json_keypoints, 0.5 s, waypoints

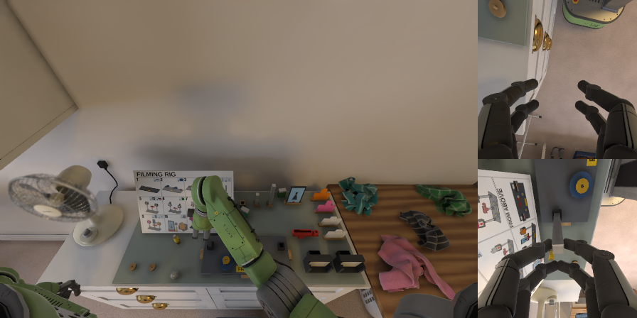R 411 139 185, 0 21 -98, -100 0 0, 10, tips 18 -12 145, 18 14 145, -18 5 142, -18 -5 142. L 196 550 103, 0 0 -100, -99 -16 0, 59, tips 18 38 146, 18 -37 147, -18 -37 147, -18 37 147. Base. Camera 114 3 841, 72 0 -70, 0 -100 0
{"right": {"points": [410.7, 113.6, 302.6, 425.4, 138.8, 185.3, 395.7, 138.9, 185.3], "thumb": [18.2, -11.8, 145.4], "index": [18.4, 13.9, 145.4], "middle": [-18.4, 5.1, 142.4], "ring": [-18.4, -5.0, 142.3]}, "left": {"points": [195.6, 550.2, 223.4, 156.8, 543.2, 103.4, 234.3, 556.1, 103.3], "thumb": [17.9, 37.7, 146.4], "index": [18.4, -36.8, 146.6], "middle": [-18.4, -37.4, 146.6], "ring": [-18.4, 37.5, 146.8]}, "base": [0.0, 0.0, 0.000]}

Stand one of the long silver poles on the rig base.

{"right": {"points": [410.7, 113.4, 301.8, 432.3, 138.6, 184.5, 388.9, 138.7, 184.6], "thumb": [18.2, -20.3, 146.0], "index": [18.4, 22.2, 145.9], "middle": [-18.4, 14.3, 144.2], "ring": [-18.4, -14.2, 144.1]}, "left": {"points": [195.7, 550.2, 223.4, 156.9, 543.2, 103.4, 234.3, 556.1, 103.3], "thumb": [17.9, 37.6, 146.4], "index": [18.4, -37.2, 146.7], "middle": [-18.4, -37.5, 146.6], "ring": [-18.4, 37.7, 146.6]}, "base": [0.1, 0.0, 0.000]}
